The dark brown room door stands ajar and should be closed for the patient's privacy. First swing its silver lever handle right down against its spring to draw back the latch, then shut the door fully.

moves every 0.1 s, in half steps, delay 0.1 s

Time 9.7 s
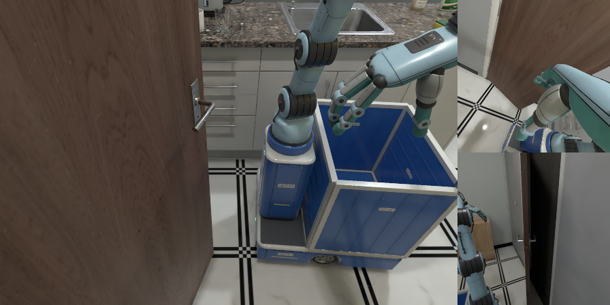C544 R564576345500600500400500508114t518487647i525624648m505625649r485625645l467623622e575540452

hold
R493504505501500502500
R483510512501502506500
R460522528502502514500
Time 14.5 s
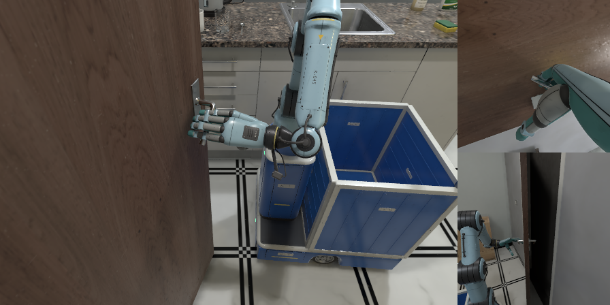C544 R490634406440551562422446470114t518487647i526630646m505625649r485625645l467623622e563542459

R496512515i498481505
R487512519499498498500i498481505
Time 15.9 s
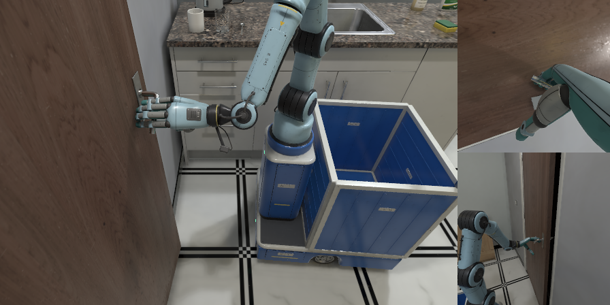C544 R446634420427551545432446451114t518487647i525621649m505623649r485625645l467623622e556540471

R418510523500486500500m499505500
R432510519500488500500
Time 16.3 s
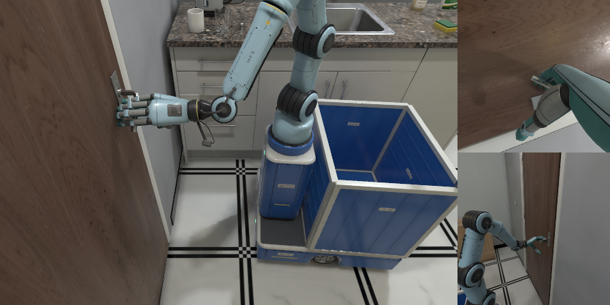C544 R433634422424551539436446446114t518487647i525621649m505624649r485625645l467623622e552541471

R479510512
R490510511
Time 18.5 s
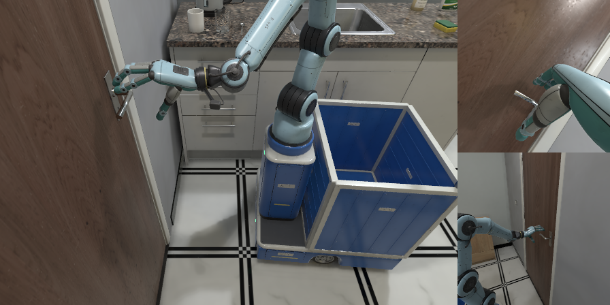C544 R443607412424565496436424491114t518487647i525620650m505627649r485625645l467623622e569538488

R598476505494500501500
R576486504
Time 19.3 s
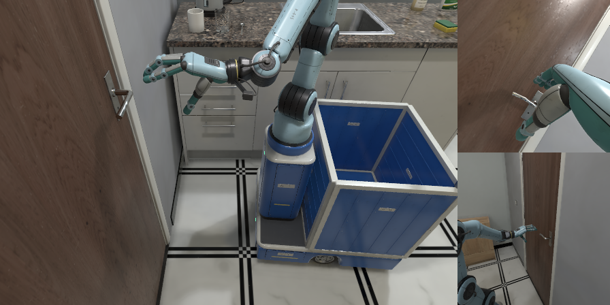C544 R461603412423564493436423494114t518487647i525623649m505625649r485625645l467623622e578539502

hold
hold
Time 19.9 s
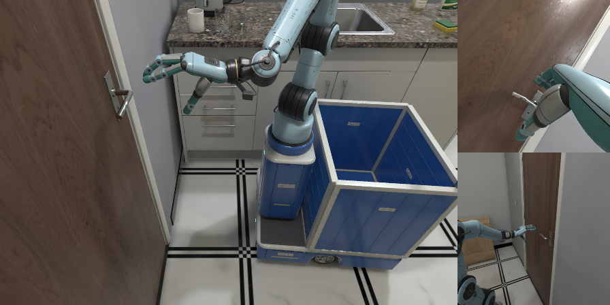C544 R461603412423564493436423494114t518487647i525623649m505625649r485625645l467623622e578539502

done
